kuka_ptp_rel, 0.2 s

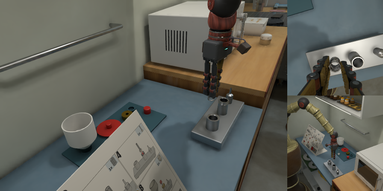R joints 58 22 32 87 1 38 -30, 346 -490 165, 1 0 -100, -48 -88 -1, 23. Torso joints 254. Base. Camera 339 135 524, 34 -78 -53, -93 -35 -8

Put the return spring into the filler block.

PTP_REL {A1 3.55, A2 0.98, A3 -0.62, A4 -1.37, A5 0.07, A6 1.09, A7 -10.01}
GRIP(19.0)
